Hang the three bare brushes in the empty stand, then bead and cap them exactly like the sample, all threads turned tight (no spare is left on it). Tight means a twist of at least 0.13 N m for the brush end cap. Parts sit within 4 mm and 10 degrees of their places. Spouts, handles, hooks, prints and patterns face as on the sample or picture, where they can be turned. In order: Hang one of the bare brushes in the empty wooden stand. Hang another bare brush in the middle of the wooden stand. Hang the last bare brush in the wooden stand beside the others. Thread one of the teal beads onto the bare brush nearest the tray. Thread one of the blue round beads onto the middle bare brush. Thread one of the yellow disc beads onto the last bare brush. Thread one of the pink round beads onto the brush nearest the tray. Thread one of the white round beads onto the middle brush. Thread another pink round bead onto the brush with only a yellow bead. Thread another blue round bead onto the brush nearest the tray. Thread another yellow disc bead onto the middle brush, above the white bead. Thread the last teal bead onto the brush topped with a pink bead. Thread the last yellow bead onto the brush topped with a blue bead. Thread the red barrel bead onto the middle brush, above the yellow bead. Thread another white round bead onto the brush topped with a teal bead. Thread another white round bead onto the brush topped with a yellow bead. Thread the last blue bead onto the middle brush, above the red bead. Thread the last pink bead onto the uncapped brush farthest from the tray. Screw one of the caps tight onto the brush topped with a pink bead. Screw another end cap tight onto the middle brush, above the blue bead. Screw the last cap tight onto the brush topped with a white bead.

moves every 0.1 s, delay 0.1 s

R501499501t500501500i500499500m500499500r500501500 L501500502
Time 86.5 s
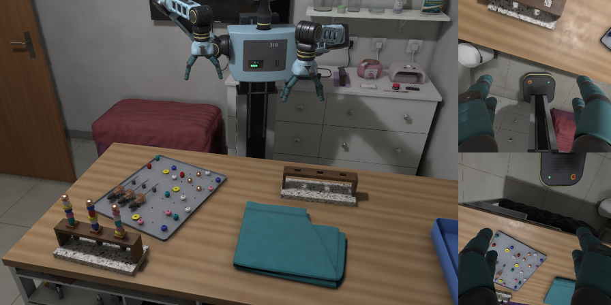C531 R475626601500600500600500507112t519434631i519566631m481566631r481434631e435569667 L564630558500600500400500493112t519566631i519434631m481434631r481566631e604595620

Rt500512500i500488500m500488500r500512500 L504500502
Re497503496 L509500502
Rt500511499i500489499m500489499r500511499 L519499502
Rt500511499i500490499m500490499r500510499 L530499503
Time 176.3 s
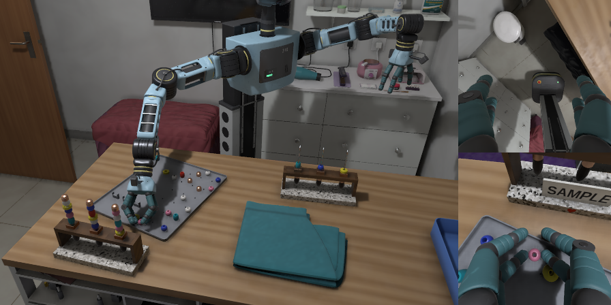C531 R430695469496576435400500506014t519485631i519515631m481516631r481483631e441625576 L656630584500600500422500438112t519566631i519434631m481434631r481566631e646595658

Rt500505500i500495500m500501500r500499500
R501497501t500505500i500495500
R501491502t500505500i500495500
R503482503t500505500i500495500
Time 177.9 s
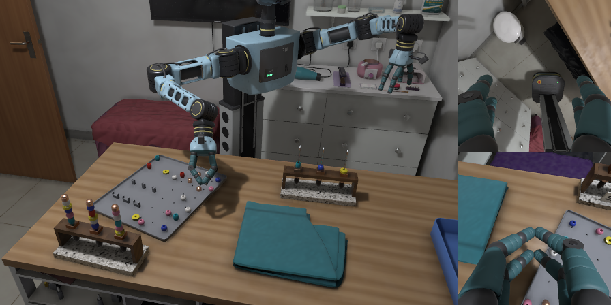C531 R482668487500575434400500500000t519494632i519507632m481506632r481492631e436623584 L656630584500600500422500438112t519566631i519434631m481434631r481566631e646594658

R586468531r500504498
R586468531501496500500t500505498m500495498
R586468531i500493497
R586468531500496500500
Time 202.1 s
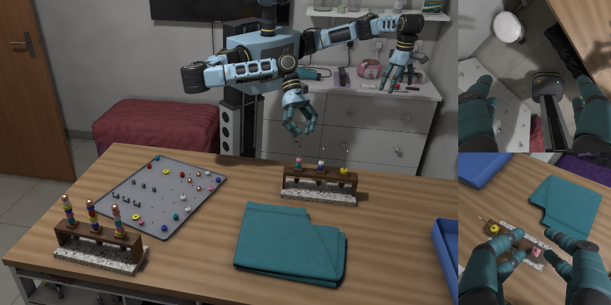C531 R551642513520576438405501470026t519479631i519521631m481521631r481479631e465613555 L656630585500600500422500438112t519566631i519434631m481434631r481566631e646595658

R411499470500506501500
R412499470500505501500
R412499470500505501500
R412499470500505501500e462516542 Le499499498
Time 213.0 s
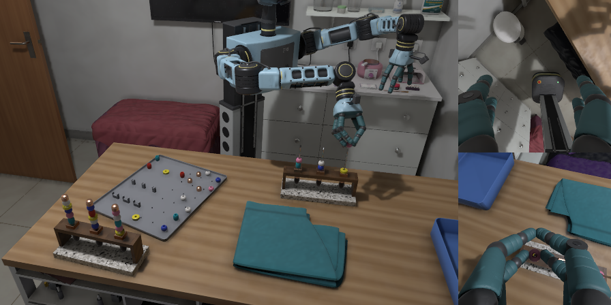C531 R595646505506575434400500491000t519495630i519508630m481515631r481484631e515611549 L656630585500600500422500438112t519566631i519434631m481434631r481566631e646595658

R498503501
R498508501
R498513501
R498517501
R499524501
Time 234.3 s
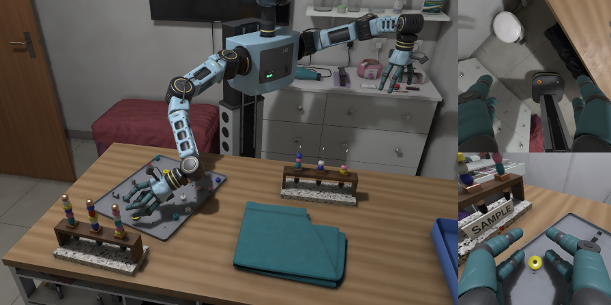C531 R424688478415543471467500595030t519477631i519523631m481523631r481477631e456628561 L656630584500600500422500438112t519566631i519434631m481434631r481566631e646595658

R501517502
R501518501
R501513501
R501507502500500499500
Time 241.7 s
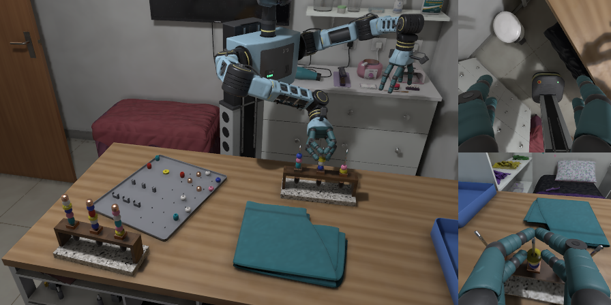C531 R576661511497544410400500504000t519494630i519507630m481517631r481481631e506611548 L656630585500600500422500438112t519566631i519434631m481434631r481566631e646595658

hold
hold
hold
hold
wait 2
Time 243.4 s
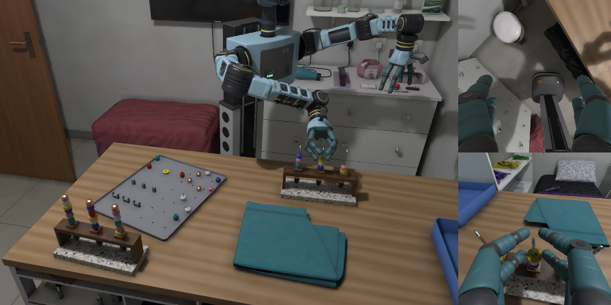C531 R575661511497544410400500504020t519482631i519517631m481520631r481479631e506611548 L656630585500600500422500438112t519566631i519434631m481434631r481566631e646595658

R500499508
R499497517
R497495531e507493502
R489493542501500500500e504485503
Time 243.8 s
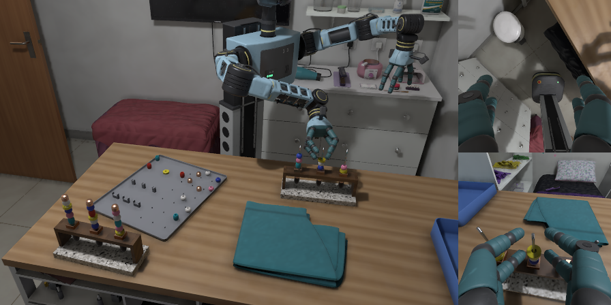C531 R575661515497544410400500503027t519479631i519521631m481522631r481479631e507611548 L656630585500600500422500438112t519566631i519434631m481434631r481566631e646595658

R467493540503500500500
R443496530505501500500
R425500511506501500500
R418504493507501500500
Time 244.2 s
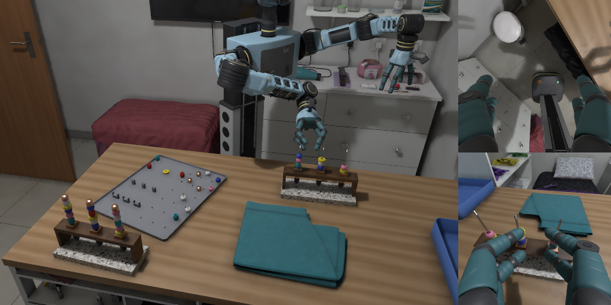C531 R562660525498547412400500503027t519478631i519522631m481522631r481479631e496607548 L656630585500600500422500438112t519566631i519434631m481434631r481566631e646595658

R420508473508502500500
R426512458508502500500
R433514446508502500500
R438515440508501500500
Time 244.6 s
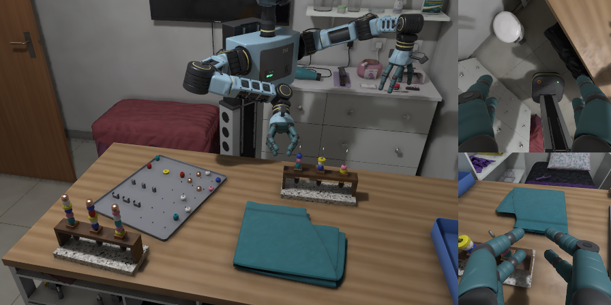C531 R539663513497555416400500504027t519478631i519522631m481522631r481479631e467612554 L656630585500600500422500438112t519566631i519434631m481434631r481566631e645595658

R438515439507501500500
R435515440507500500500
R431515445507500500500
R426515450507500499500
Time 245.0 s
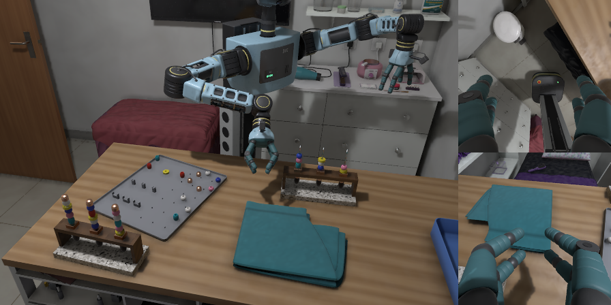C531 R520668494496562422400500505027t519478631i519522631m481522631r481479631e451620564 L656630584500600500422500438112t519566631i519434631m481434631r481566631e645595658

R422515458507501499500
R419516464506501499500
R416515472506501500500
R414515478506501500500e481514529
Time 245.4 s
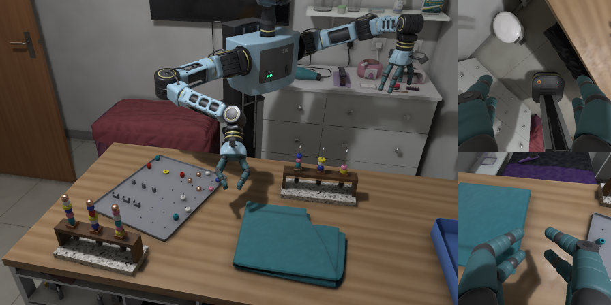C531 R495674482496568427400500505027t519478631i519522631m481522631r481479631e442625574 L656630584500600500422500438112t519566631i519434631m481434631r481566631e645595658

R413514482507501500500e484514527
R414516485507501500500e488511522
R422521488506500500500
R434526490504500500500
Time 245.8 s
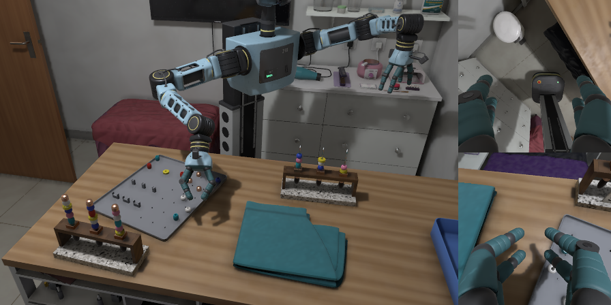C531 R472678477496573432400500506027t519478631i519522631m481522631r481479631e438628581 L656630585500600500422500438112t519566631i519434631m481434631r481566631e645595658

R454527494503500500500
R473524498
R488515500
hold
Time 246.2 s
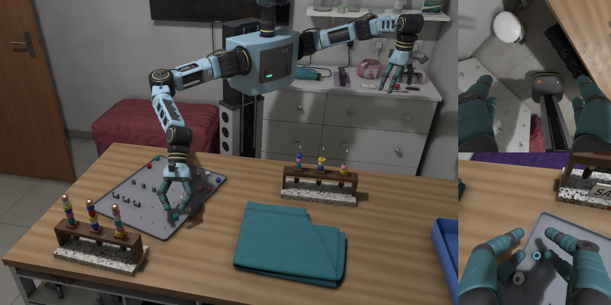C531 R457687474496576435400500506027t519478631i519522631m481522631r481479631e437628582 L656630584500600500422500438112t519566631i519434631m481434631r481566631e645595658

hold
R500500501
hold
hold
hold
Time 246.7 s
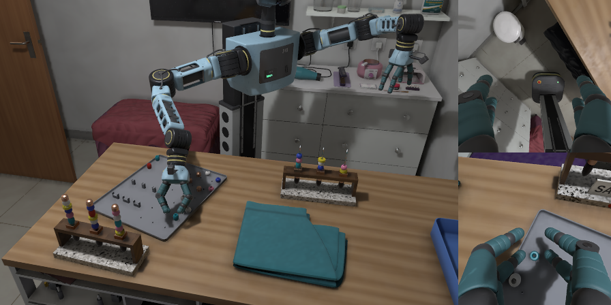C531 R457688474496576435400500506027t519478631i519522631m481522631r481479631e437628582 L656630584500600500422500438112t519566631i519434631m481434631r481566631e645595658

hold
R501498502
hold
R501498502
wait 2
R501505502t500503499i500496499m500496499r500503499
R501511502t500506498i500490497m500490497r500509497
R501517502t500502499i500496499m500496499r500503499
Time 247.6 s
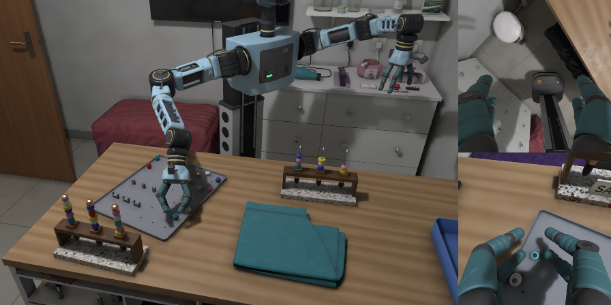C531 R457689474496576435400500506024t519480631i519520631m481520631r481480631e438628581 L656630584500600500422500438112t519566631i519434631m481434631r481566631e645595658

R500518502t500499501i500502501m500502501r500498501
R500513502r500496502
R500507502t500498501m500503501
hold
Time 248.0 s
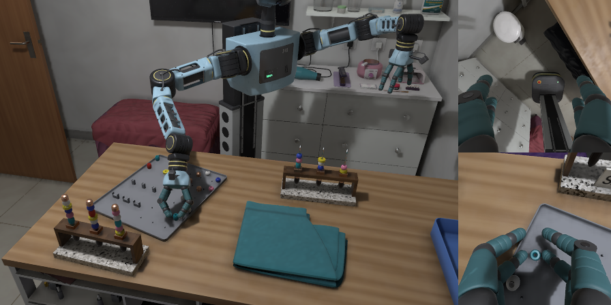C531 R457694474496576435400500506023t519480631i519519631m481519631r481480631e438627580 L656630584500600500422500438112t519566631i519434631m481434631r481566631e645595658

hold
hold
Rt500505500i500495500m500495500r500505500
hold
Rt500505500i500494500m500495500r500505500
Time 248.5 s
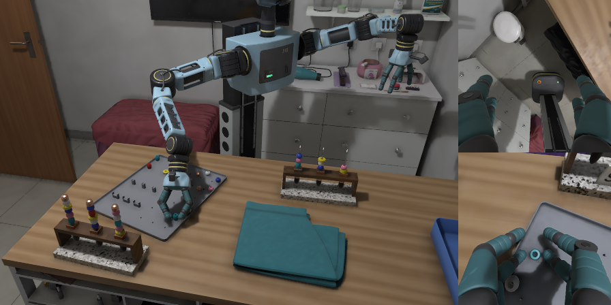C531 R457695475496576435400500506020t519482631i519518631m481518631r481482631e438627580 L656630584500600500422500438112t519566631i519434631m481434631r481566631e645595658

Rt500505500i500495500m500495500r500505500
Rt500505500i500495500m500499500r500501500
Rt500505500i500495500
Rt500506500i500494500
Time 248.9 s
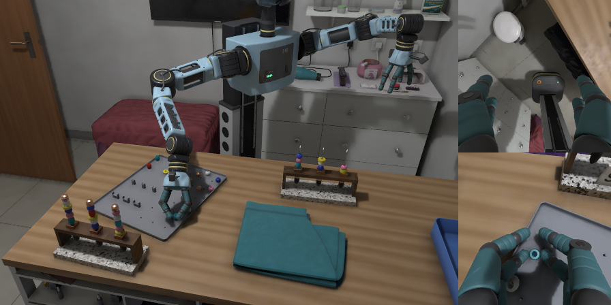C531 R457695475496576435400500506007t519488631i519512631m481516632r481484632e438627580 L656630584500600500422500438112t519566631i519434631m481434631r481566631e645595658

R500498501t500505500i500495500
R500492501t500505500i500495500
R502484502t500502499i500496498m500493498r500507498
R513475504500501500500t500505497i500491495m500488496r500513496
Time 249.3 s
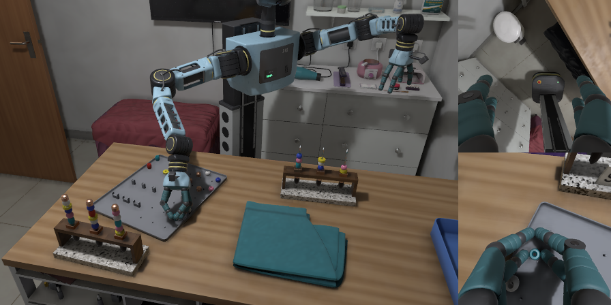C531 R457694475496576435400500506000t519493632i519507632m481516632r481484632e438627580 L656630584500600500422500438112t519566631i519434631m481434631r481566631e645595658

R528469508t500501498i500496497m500494498r500507498
R548467512500502500500i500497498
R564468515
R576469517500502500500
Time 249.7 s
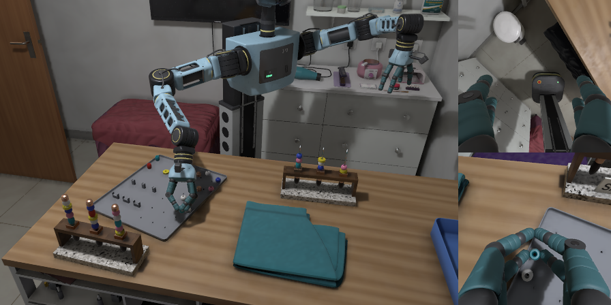C531 R466685477495576435400500507000t519493630i519506630m481515631r481485632e438627580 L656630585500600500422500438112t519566631i519434631m481434631r481566631e645595658

R581470519500502500500
R583470520500502500500
R583470520500502500500
R583470520500502500500
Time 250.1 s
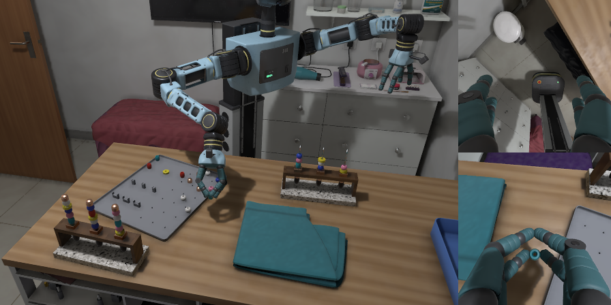C531 R491676482494576435400500509000t519493630i519506630m481515631r481485632e444623572 L656630584500600500422500438112t519566631i519434631m481434631r481566631e645595658

R583470520500503500500e541479459
R584470520e548475459
R584470521500502500500e555472460
R583469520499502500500e561469464
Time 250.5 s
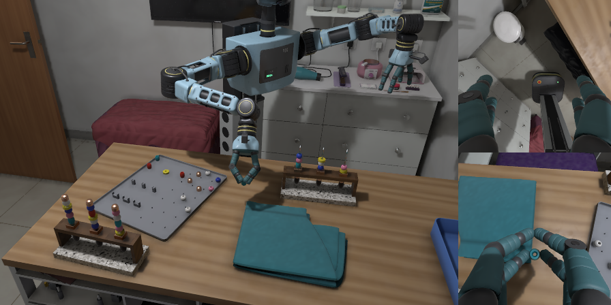C531 R517667488492576435401500512000t519493630i519506630m481515631r481485632e457616559 L656630584500600500422500438112t519566631i519434631m481434631r481566631e646595658

R583469521499502500500e568470468
R583469521500502500500
R583470521500502500500
R584470521500502500500
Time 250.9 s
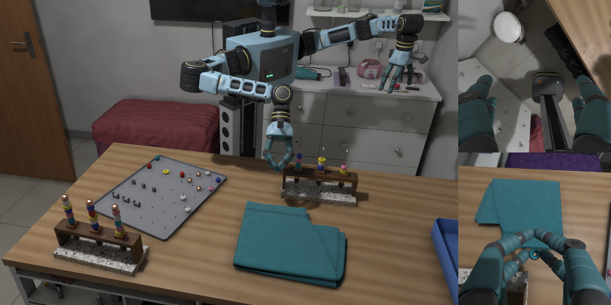C531 R540659493490575435401500514000t519493630i519506630m481515631r481485632e472609552 L656630584500600500422500438112t519566631i519434631m481434631r481566631e645595658

R584471521500502499500
R584471521500502499500
R583472521
R577480520499502499500
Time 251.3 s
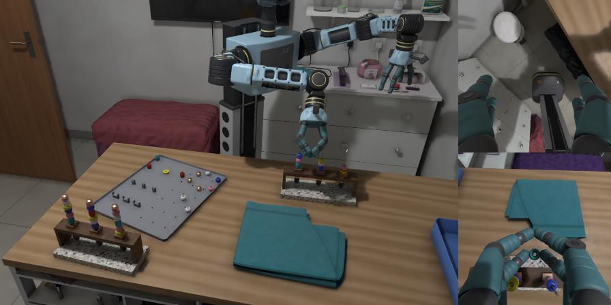C531 R566650499488576436401499517000t519493630i519506630m481515631r481485632e497603549 L656630584500600500422500438112t519566631i519434631m481434631r481566631e646595658

R569490518
R553498514
R538503510
R521504506
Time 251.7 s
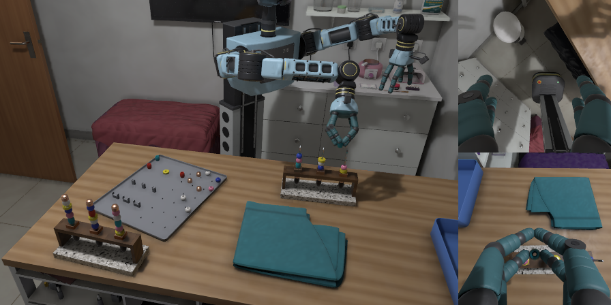C531 R590645505487576436402500519000t519493630i519506630m481515631r481485632e523602554 L656630585500600500422500438112t519566631i519434631m481434631r481566631e646595658

R509502503500500500500
R502501502500500500500
hold
hold
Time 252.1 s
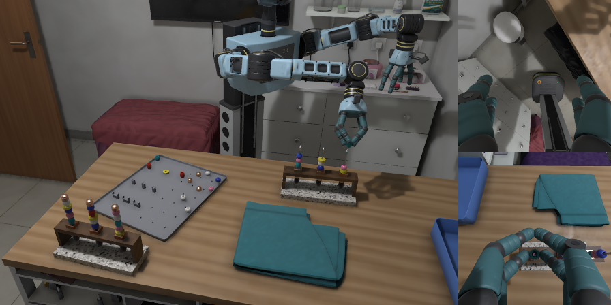C531 R594646506487576436402500520000t519493630i519506630m481515631r481485632e526603555 L656630585500600500422500438112t519566631i519434631m481434631r481566631e646595658

hold
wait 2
R497499500
hold
hold
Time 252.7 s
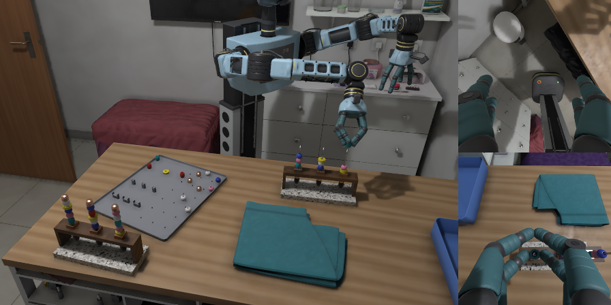C531 R594646505487576436402500519000t519493630i519506630m481515631r481485632e525603555 L656630585500600500422500438112t519566631i519434631m481434631r481566631e646595658

R498500500
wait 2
R499503501
R500506501
R500510501
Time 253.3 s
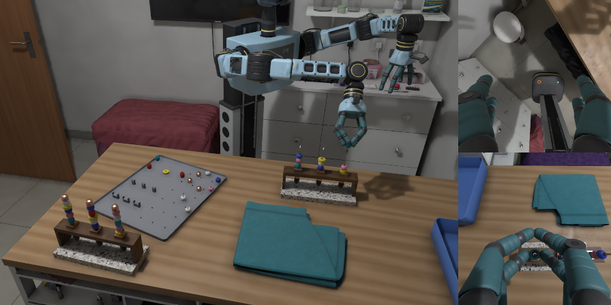C531 R594647505487576436402500519000t519493630i519506630m481515631r481485632e525603555 L656630585500600500422500438112t519566631i519434631m481434631r481566631e646595658

R499513501
R499519501
R498525501
R499531501
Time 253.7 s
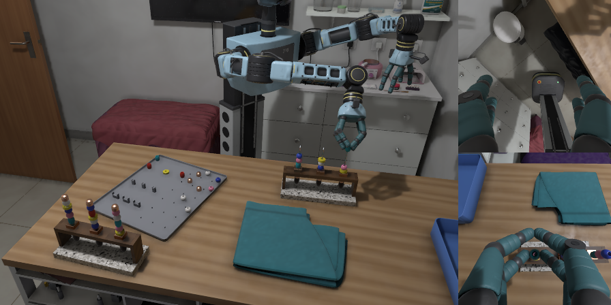C531 R594651505487575436402500520000t519493630i519506630m481515631r481485632e525606554 L656630585500600500422500438112t519566631i519434631m481434631r481566631e646595658

R499533501
R499529501
R499522501
R499513501
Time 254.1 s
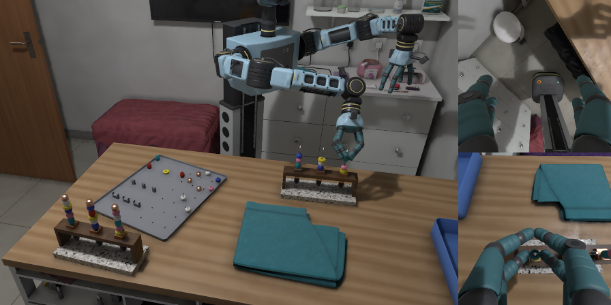C531 R594661505487575436402500520000t519493630i519506630m481515631r481485632e526610554 L656630585500600500422500438112t519566631i519434631m481434631r481566631e646595658

hold
hold
hold
hold
